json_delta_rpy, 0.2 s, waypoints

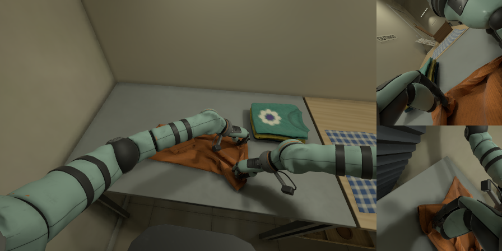R 371 -137 21, 0 0 -100, 14 99 0, 0, tips 14 40 101, 19 47 105, 5 45 104. L 505 -139 26, 7 -23 -97, -26 94 -24, 0, tips 8 -43 101, 16 -29 97, 9 -49 106. Base. Head 8 46. Camera 121 10 597, 62 10 -78, 14 -99 -1

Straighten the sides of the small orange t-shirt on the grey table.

{"right": {"position": {"x": -0.1, "y": -0.5, "z": 0.0}, "thumb": {"thumb_x": 4.1, "thumb_y": 26.2, "thumb_z": -17.2}, "index": {"index_x": -3.4, "index_y": -24.2, "index_z": -13.8}, "middle": {"middle_x": -0.3, "middle_y": -9.2, "middle_z": -5.3}}, "left": {"position": {"x": -1.0, "y": 0.1, "z": -1.4}, "rotation": {"roll": 0.2, "pitch": 0.2, "yaw": -0.3}, "thumb": {"thumb_x": 9.7, "thumb_y": -26.0, "thumb_z": -18.2}, "index": {"index_x": 0.0, "index_y": 3.9, "index_z": -2.6}, "middle": {"middle_x": -4.9, "middle_y": 15.9, "middle_z": -7.4}}, "base": {"forward": 0.0, "left": -0.1, "turn_left": 0.0}, "head": {"pan": -0.1, "tilt": 0.0}}
